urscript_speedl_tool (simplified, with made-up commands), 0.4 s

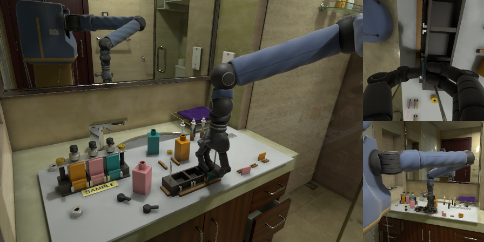R 144 495 752, -1 100 1, -57 -2 82, 10, tips 0 -17 159, 15 15 160, -15 15 160. Base. Camera 1348, 2 37 93, 100 -6 0

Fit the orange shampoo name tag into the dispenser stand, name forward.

speedl(in_tool([-0.006, 0.003, -0.158, 0.00, 0.00, -0.02]), a=5)
rq_move(214)
set_thumb([0.000, -0.017, 0.000])
set_index([0.000, 0.021, 0.000])
set_middle([0.000, 0.021, 0.000])
set_base([0.000, 0.000, 0.000])
